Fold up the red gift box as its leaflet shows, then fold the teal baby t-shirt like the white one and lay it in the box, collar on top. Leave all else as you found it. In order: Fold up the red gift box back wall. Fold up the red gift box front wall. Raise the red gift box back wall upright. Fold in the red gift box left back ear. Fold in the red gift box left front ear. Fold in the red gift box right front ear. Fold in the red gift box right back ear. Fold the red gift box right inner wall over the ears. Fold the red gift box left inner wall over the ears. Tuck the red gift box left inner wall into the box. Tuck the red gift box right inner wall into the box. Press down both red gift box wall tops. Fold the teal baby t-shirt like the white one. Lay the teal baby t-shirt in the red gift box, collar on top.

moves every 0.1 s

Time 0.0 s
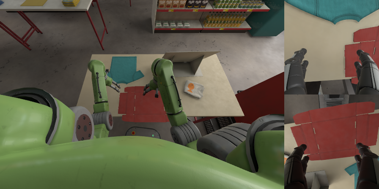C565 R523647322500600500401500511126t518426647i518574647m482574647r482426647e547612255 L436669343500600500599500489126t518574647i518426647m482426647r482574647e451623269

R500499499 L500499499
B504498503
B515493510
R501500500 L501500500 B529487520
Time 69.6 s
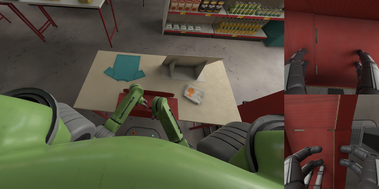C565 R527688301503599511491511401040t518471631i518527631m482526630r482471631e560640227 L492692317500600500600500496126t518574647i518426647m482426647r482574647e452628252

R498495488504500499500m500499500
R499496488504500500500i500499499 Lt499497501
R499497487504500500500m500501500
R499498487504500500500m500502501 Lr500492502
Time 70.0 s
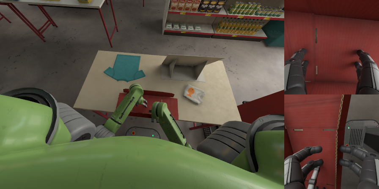C565 R526685296503599517491517402039t518471631i518526630m482526630r482471631e565639222 L492692318500600500600500496126t518574647i518426647m482426647r482574647e452628252

R498499487504500499500i500501500m500503501
R498500488504500499500
R499502488504500499500i500501500
R499502490504500500500i500501500 Lr500493503
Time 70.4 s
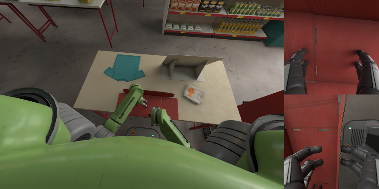C565 R526685291504597523491523403040t518471631i518527630m482529631r482471631e572637219 L492692318500600501600500496126t518574647i518426646m482426647r482573646e452628252

R499502490504500500500
R499501491503500500500i500501500 Lm500511503
R501494492499500500500i500501500 Lt500497502
R503483494494500501500 Lt500496502
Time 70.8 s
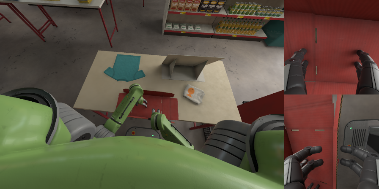C565 R526685287504596526491526404041t518471631i518528630m482529631r482471631e578635218 L492692318500600500600500496126t518574647i518426646m482426647r482574647e452628252

R509478496491500501500 Lr500493503
R517480496490500501500
R523486497492500501500 Lt500497501r500494503
R526491498493500500500
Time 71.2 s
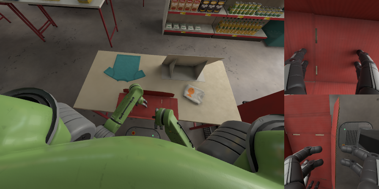C565 R532677285502599515491515402042t518471631i518529630m482529631r482471631e571634213 L492692318500600501600500496126t518573647i518426646m482426646r482574647e452628251

R520496499495500500500
Lr500494502
Lt500498501
hold
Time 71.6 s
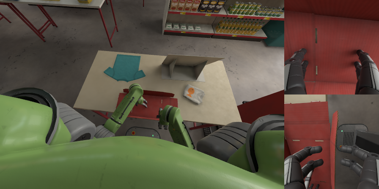C565 R537676284502599510491510401042t518471631i518529630m482529631r482471631e567633210 L492692318500600501600500496126t518574647i518426646m482426646r482574647e452628252

hold
Li500503502r500494502
Lt500499500m500511504
R500501503
Lr500494501
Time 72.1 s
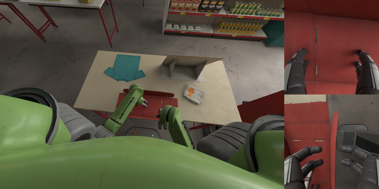C565 R537676285502599510491510401042t518471631i518529630m482529631r482471631e567633211 L492692318500600501600500496126t518574647i518426647m482426647r482574647e452628252

hold
hold
L498510498i500503501r500494502
L499510500 B498500500
L499510503i500503500r500494503 B495500500
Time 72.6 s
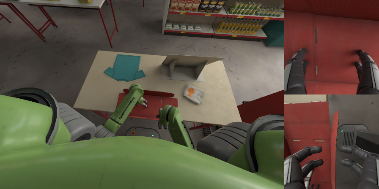C565 R537676285502599510491510401042t518471631i518529630m482529631r482471631e567633211 L492692318500600501600500496126t518574647i518426647m482426647r482574646e452628252

L499509506 B492500500
L500509508 B491500500
L500510509i500503501m500510504 B489500500
L500510511 B487500500
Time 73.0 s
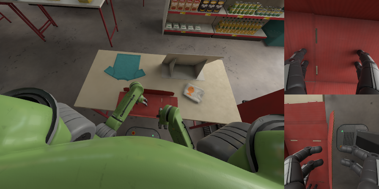C565 R537676285502599510491511401042t518471631i518529630m482529631r482471631e567633211 L492692321500600500600500496126t518574646i518426646m482426647r482574647e454628255

L500510513 B485500500
L500510514 B484500500
L501510514 B483500500
L501510514m500510503 B483500500
